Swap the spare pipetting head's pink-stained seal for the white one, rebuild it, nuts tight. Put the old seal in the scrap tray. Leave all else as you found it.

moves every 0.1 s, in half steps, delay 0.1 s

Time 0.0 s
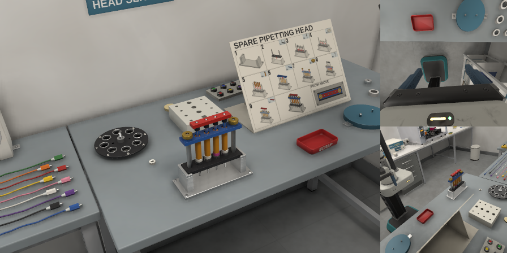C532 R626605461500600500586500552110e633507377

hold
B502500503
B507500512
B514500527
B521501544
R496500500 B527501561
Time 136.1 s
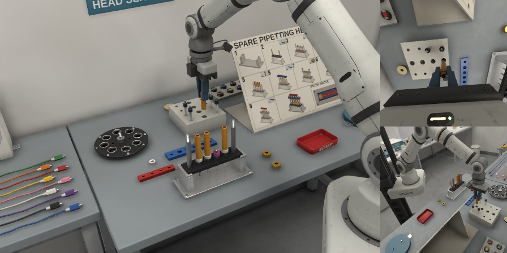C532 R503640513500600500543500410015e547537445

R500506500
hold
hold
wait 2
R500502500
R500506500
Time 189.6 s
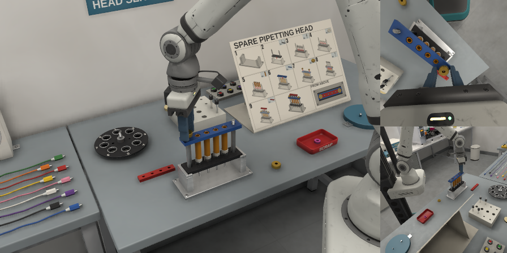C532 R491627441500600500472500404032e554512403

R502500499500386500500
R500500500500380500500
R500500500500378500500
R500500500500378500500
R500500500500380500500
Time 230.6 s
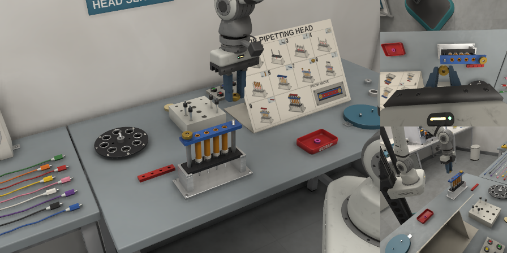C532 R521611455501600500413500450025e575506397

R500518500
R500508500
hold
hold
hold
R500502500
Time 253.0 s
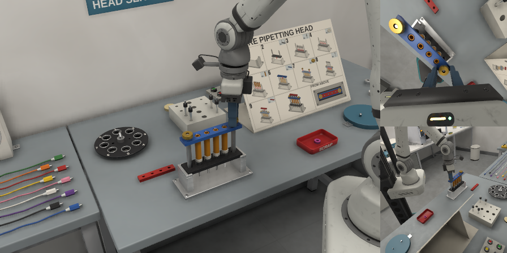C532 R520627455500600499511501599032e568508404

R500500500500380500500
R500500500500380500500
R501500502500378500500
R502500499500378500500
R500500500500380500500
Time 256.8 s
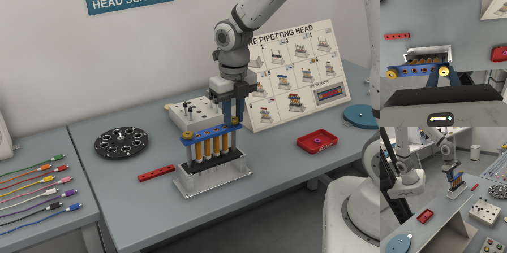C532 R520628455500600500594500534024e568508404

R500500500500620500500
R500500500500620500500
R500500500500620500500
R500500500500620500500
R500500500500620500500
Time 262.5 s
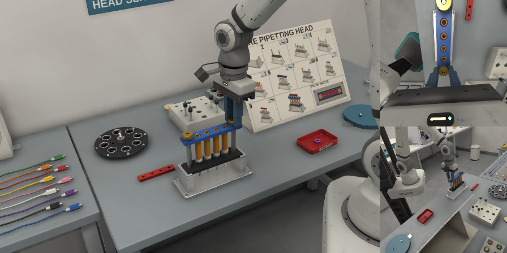C532 R520628455500600499457501590024e568508404

R500498500500610500500
R500498500500610500500
R500498500500610500500
R500498500500612500500
R500498500500612500500
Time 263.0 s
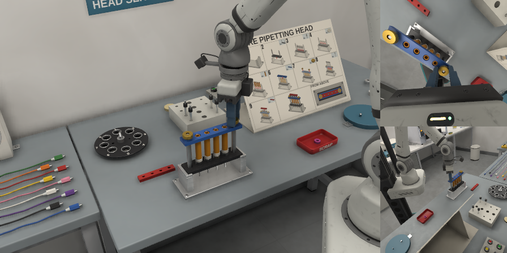C532 R520628455500600500548500587024e568508404

R500498500500612500500
R500498500500612500500
R500498500500610500500
R500498500500610500500
R500498500500612500500
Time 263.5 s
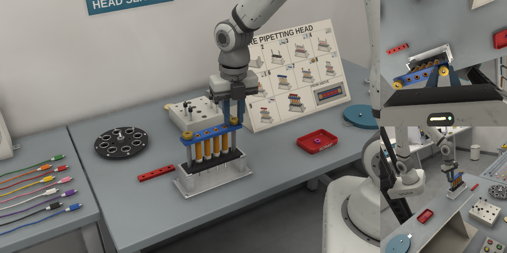C532 R520628455500600500599500510024e568508404

R499498498498612501500
R500500500500500500500
hold
hold
hold
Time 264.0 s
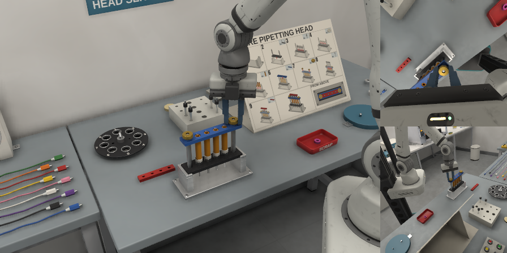C532 R520628455500600500598500481024e568508404

hold
R502500499500502500500
R502500499500512500500
R502500499500524500500
R500500500500532500500
R500500500500534500500
R500500500500534500500
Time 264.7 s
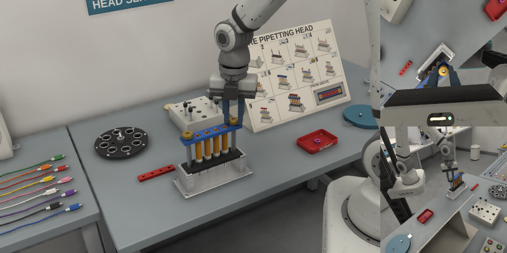C532 R520628455500600500595500469024e568508404

R500500500500536500500
R500500500500536500500
R500500500500534500500
R500500500500522500500
hold
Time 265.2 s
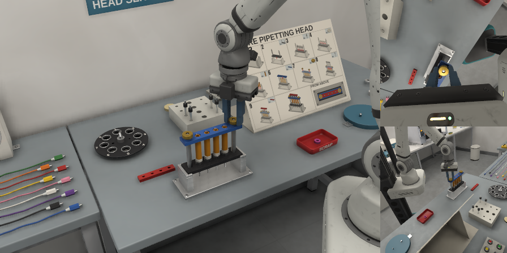C532 R520628455500600500583500444024e568508404

hold
R500500500500504500500
hold
R500500500500504500510
R500500500500502500509
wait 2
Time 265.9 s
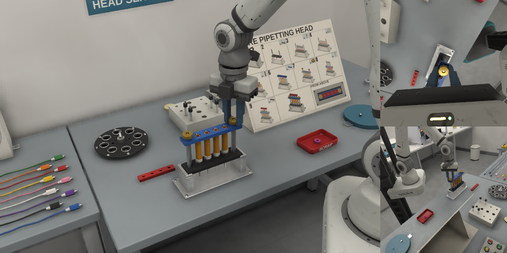C532 R520628455501600500581499441027e568508404

hold
hold
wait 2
R501476502
R500454507500498500500
R497444530500486500500
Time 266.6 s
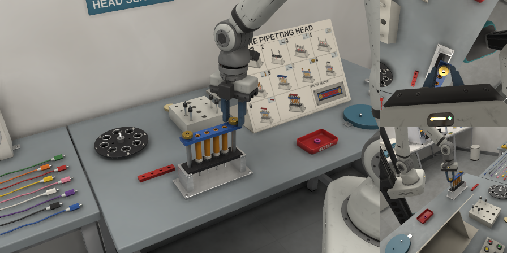C532 R520627455501600500580499441033e568508403

R495450557500472500497
R492458590500456500500
R492464608500448500500
R490468617500442500500
R488470618502442499500
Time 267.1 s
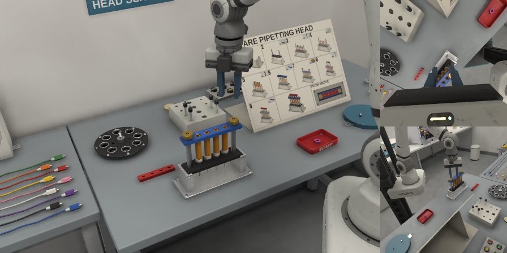C532 R519615471500600500593500464030e568509408

R490470617502442499500
R491470616502442499500
R491474618500440500497
R489484615500438500500
R490516602501446502500
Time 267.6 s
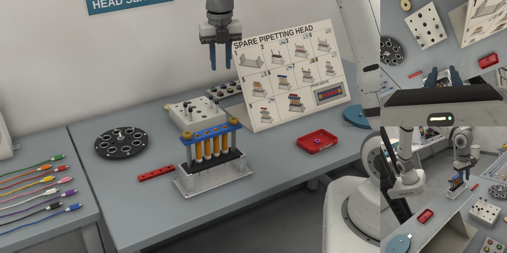C532 R516607500501600500599499514030e561518426

R492550582501460502500
R495582550502478499500
R499598524502490499500
R500606504
R503604501
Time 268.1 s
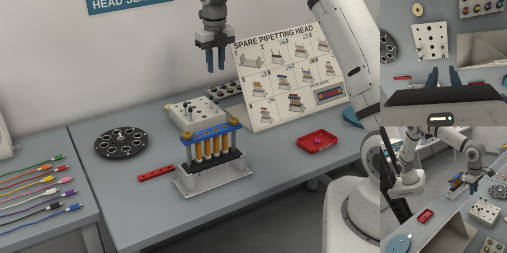C532 R514620518501600499590500543027e555530442

R500590500
R500568500
R499536498
hold
R500500500
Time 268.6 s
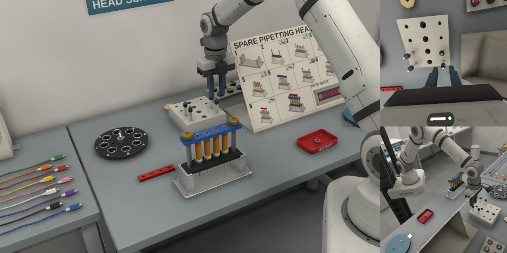C532 R514640518501600500590500544027e552536447

hold
hold
hold
R499518498
R499536498
R499546498
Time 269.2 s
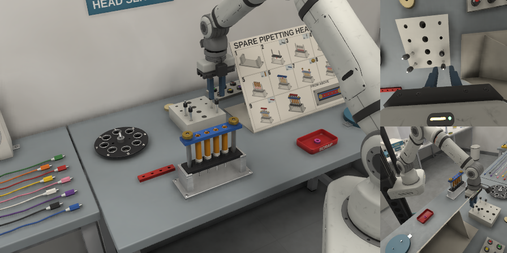C532 R514642518500600500590500543027e552537447

R500540500
R500528500
R500516500
R500506500
hold
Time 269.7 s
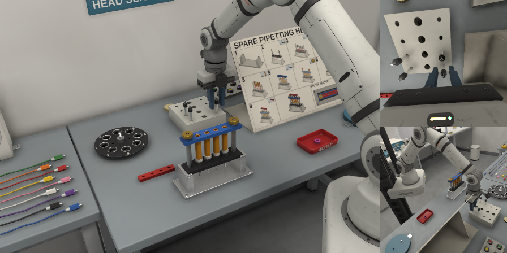C532 R513650518501600500590500543027e551540450

hold
R500498500500502500482
hold
hold
hold
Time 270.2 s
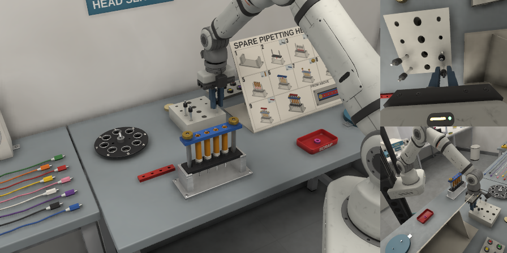C532 R513650518500600500590500543013e551540450

R500500500500500500495
hold
R500500500500500500495
R500500500500500500504
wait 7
R500502500
hold
hold
R500476500
R500448500
R500414500
R502400499
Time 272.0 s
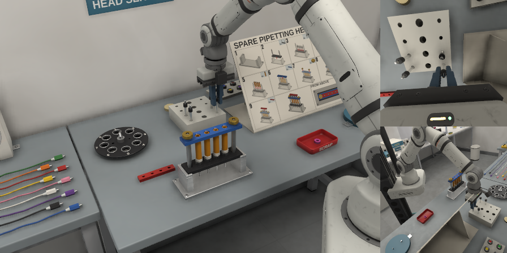C532 R513646518501600500590500543012e551538449

R500388500
R502386499
R500384493
R497390483500496500500
R489402460500482500500
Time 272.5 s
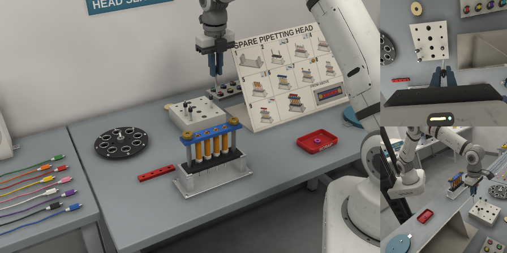C532 R514619518500600500590500543012e556529441

R484420437500464500500
R479448412500444500500
R475472398498430501500
R472492390497428499500
R471500389499430498500
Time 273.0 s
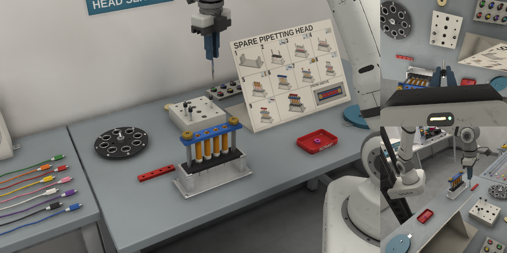C532 R510601501500600500570500572012e559518426

R473502387500432500500
R473502387500432500500
R474502389498432501500
R471502389497432499500
R471502389497432499500
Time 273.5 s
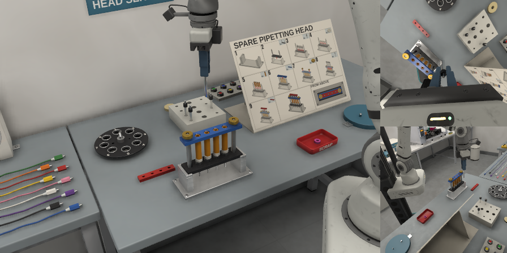C532 R503602473500600500517500599012e563511409

R472502390500434500500
R476508400500438500500
R480514414500448500500
R486526447497468499500
R495534480
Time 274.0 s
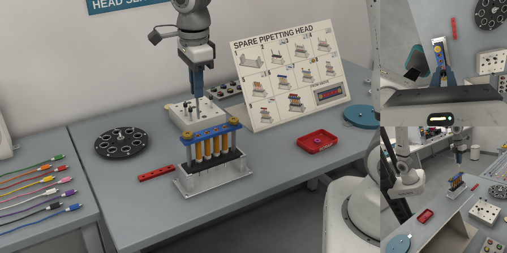C532 R498604447501600501463500593012e567507397

R499530498498498501500
R501518502
R502506499
hold
hold
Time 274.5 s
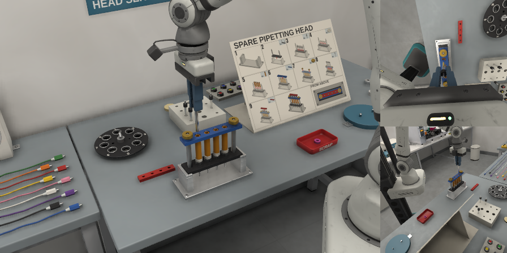C532 R497609444500600500457501590012e565508398

hold
R500500500
R498504501
R498508501
R501510502
R501510502
